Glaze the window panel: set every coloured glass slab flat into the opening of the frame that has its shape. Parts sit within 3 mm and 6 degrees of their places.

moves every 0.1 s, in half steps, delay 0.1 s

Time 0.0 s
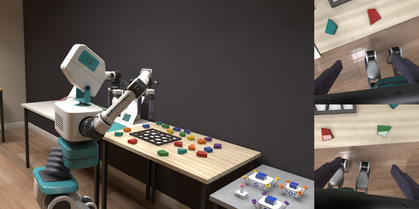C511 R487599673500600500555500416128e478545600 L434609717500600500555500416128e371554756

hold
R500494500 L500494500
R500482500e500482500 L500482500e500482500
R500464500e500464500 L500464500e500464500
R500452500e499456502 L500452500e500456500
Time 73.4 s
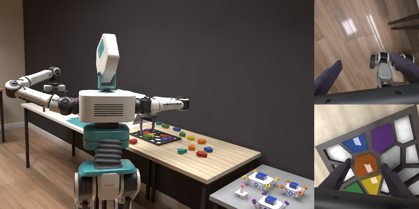C511 R490656771500600499597500525080e552587728 L333608713500600500587500549128e296564652

R503446499502504501500e504482495 Le500500500
R509428495500510500500
R521426485500528500500
R539438473500552500500
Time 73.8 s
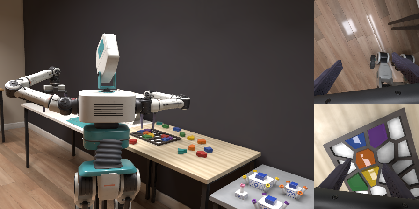C511 R492642769500600500599500515080e553583725 L333608713500600500587500549128e296564652

R557456461498574499500
R568476454498590499500
R574492450498598499500
R577498449498600499500
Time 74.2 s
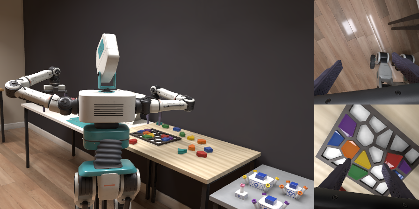C511 R504636761500600500592500461080e559583715 L333608713500600500587500549128e296564652

R575500448500600500500
R575502448500600500500e514516402
R575500448498600499500e507520408
R575500448498600499500e502504406
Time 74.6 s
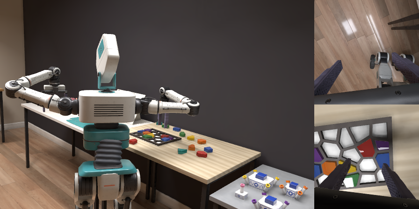C511 R521636750500600501540501408080e564586693 L333608713500600500587500549128e296564652

R575500448498600499500e495476401 Le500494500
R575502448498600499500e487460400
R577500449498600499500e481466408
R577498449501600498500
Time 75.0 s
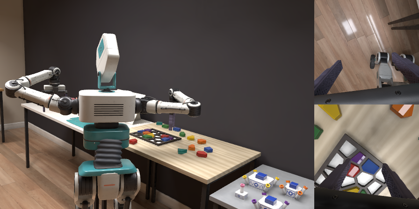C511 R538636739499600500466500406080e563583671 L333608713500600500587500549128e296564652

R574500450501598498500
R574500450498598499500
R575500448498600499500e475494445
R575500448500600500500e475498451
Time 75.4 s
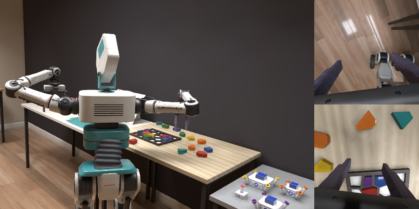C511 R556635726500600500407499464080e556578652 L333608713500600500587500549128e296564652

R571502453500592500500e477492461
R562502458499582497500e482490471
R545502469499562497500e487494480
R527504481500534500500e493496491
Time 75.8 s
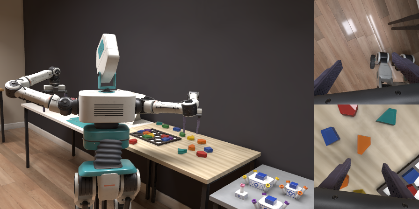C511 R569636718500600500402500520080e553577646 L333608713500600500587500549128e296564652

R512504492500514500500e497498497
hold
hold
hold
